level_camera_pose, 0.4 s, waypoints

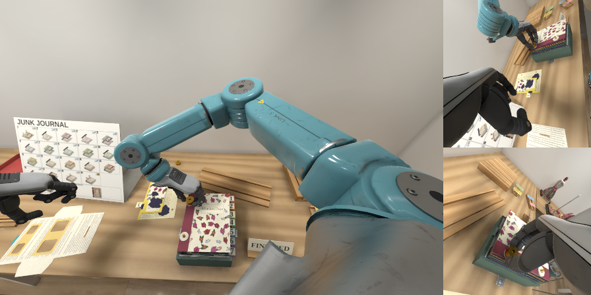R -98 436 268, 0 100 0, 98 0 -21, 22, tips 15 28 125, 24 65 125, 7 65 125. L -397 354 193, 0 100 0, -73 0 -69, 20, tips 17 -22 106, 17 -71 108, 6 -43 74. Base. Head -43 40. Camera 556, 0 64 76, 100 0 0
R476609317500600500598500479022t500500500i500500500m500500500 L401589298500600500427500431020t500500500i500500500m500500500 B500500500 E500500

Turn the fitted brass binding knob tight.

R476609317500600500546500411004t502512497i499496499m499496499
